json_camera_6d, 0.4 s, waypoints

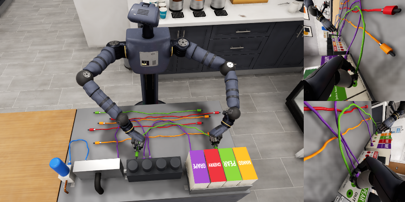R -89 295 1188, -11 97 22, 98 7 17, 0, tips 16 40 124, 16 57 126, 7 46 62, -10 43 55, -22 42 50. L 392 267 1201, 12 97 23, 99 -11 -5, 0, tips 15 -45 122, 15 -62 127, 7 -45 62, -11 -43 56, -22 -42 50. Base. Camera 2052, -2 -62 -79
{"right": {"position": [-0.089, 0.295, 1.188], "rotation": [-0.150, -0.230, 0.962, 0.983, 0.070, 0.170], "gripper": 0.000, "thumb": [0.016, 0.040, 0.124], "index": [0.016, 0.057, 0.126], "middle": [0.007, 0.046, 0.062], "ring": [-0.010, 0.043, 0.055], "little": [-0.022, 0.042, 0.050]}, "left": {"position": [0.392, 0.267, 1.201], "rotation": [0.020, -0.237, 0.971, 0.992, -0.113, -0.048], "gripper": 0.000, "thumb": [0.015, -0.045, 0.122], "index": [0.015, -0.062, 0.127], "middle": [0.007, -0.045, 0.062], "ring": [-0.011, -0.043, 0.056], "little": [-0.022, -0.042, 0.050]}, "base": [0.000, 0.000, 0.000]}

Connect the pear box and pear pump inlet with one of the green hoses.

{"right": {"position": [-0.088, 0.312, 1.191], "rotation": [-0.150, -0.231, 0.961, 0.984, 0.062, 0.169], "gripper": 0.000, "thumb": [0.017, 0.060, 0.116], "index": [0.020, 0.034, 0.116], "middle": [0.007, 0.046, 0.061], "ring": [-0.010, 0.044, 0.054], "little": [-0.022, 0.043, 0.050]}, "left": {"position": [0.392, 0.285, 1.202], "rotation": [-0.008, -0.238, 0.971, 0.996, -0.084, -0.012], "gripper": 0.000, "thumb": [0.021, -0.080, 0.099], "index": [0.026, -0.013, 0.097], "middle": [0.007, -0.045, 0.063], "ring": [-0.011, -0.043, 0.055], "little": [-0.022, -0.041, 0.051]}, "base": [0.000, 0.000, 0.001]}
